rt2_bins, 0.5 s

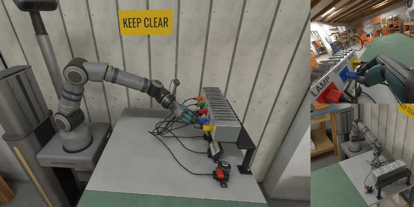R 634 -70 158, 88 -2 -48, -2 -100 0, 0, tips 13 32 104, 13 49 105, 6 37 57. Base. Camera 527 -606 536, -8 86 -50, 100 8 -2

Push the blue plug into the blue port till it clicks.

0 130 128 128 128 128 128 241 128 124 129 128 131 128 128 126 130 128 128 128
